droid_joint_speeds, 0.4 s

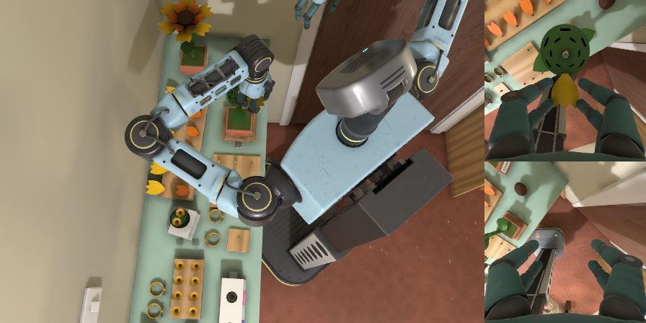R joints 127 64 -107 118 -69 97 -36, 397 -246 353, 1 0 -100, -1 -100 0, 74, tips 19 -45 131, 19 45 131, -19 45 131, -19 -45 131. L joints 89 26 -81 121 96 -96 -158, 324 23 268, -5 -2 -100, 30 -96 1, 35, tips 19 26 131, 19 -25 131, -19 -26 131, -19 25 131. Torso joints 758. Base. Camera -40 367 1284, 23 -19 -95, -62 -78 0

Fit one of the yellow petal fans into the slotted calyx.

[0.00, 0.00, 0.00, 0.00, 0.00, 0.00, 0.00, 0.33, 0.000, 0.000, 0.000, 0.000, 0.000, 0.000, 0.000, 0.000, 0.000, 0.000, 0.000, 0.000, 0.02, 0.00, 0.02, 0.00, 0.03, -0.02, 0.00, 0.64, 0.000, 0.000, 0.000, 0.000, 0.000, 0.000, 0.000, -0.006, 0.001, 0.000, 0.005, 0.002, 0.000, 0.000, 0.000, 0.000]
